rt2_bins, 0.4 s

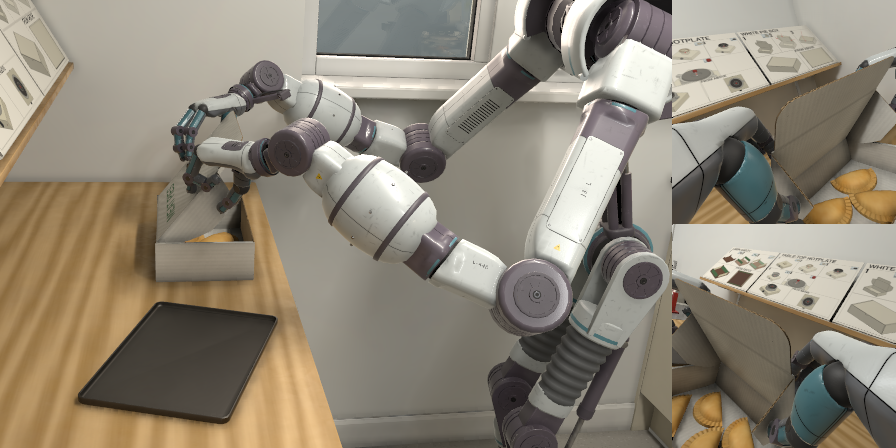R 802 -86 1029, 19 47 -86, 73 52 44, 45, tips 22 25 153, 30 91 155, 6 90 154. L 754 164 1029, 33 -38 -86, -87 22 -43, 27, tips 21 -25 153, 22 -91 155, 9 -54 93. Base. Camera 567 1588 1507, -4 -94 -34, -100 1 6

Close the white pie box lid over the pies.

0 115 125 98 132 105 127 162 128 128 128 128 128 128 128 128 128 115 127 98 133 105 128 201 128 128 128 128 128 128 128 128 128 128 128 128
